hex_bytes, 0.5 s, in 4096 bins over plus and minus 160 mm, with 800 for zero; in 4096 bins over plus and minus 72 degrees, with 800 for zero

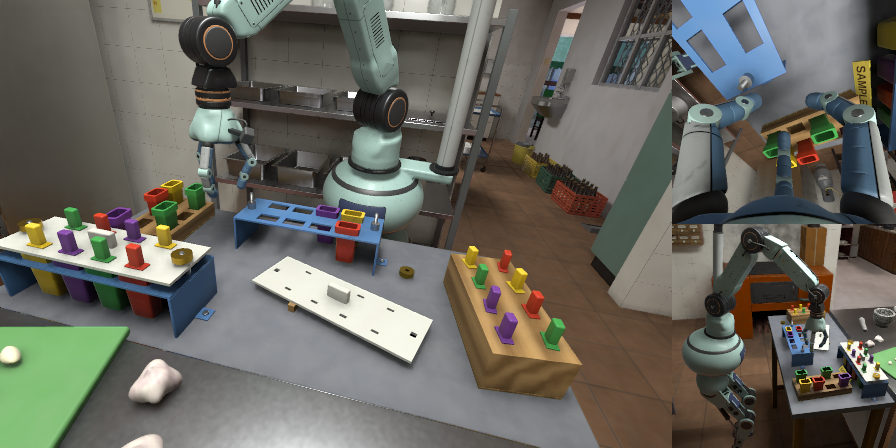R -212 245 625, 0 100 3, -93 1 -38, 58, tips 0 -37 147, 32 18 147, -32 19 147. Base. Camera 383, 4 45 89, 100 -8 0

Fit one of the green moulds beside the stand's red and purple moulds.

689CC38487F781AAC4983800800800800800800800800800800800800
